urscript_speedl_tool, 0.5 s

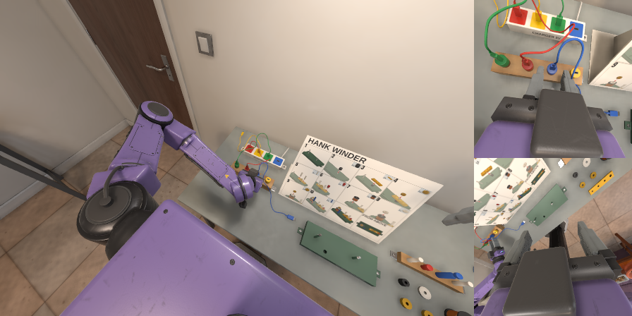R 455 327 33, 0 100 0, 48 0 -88, 94. L 84 623 336, 35 71 61, 87 0 -49, 36. Base. Camera 711, 0 82 57, 100 0 0

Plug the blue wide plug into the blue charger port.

speedl(in_tool([0.000, 0.000, 0.000, 0.00, 0.00, 0.00]), a=5) # right
rq_move(0) # right
speedl(in_tool([-0.028, 0.130, -0.091, -0.01, -0.25, -0.34]), a=5) # left
rq_move(157) # left
set_base([0.000, 0.000, 0.000])
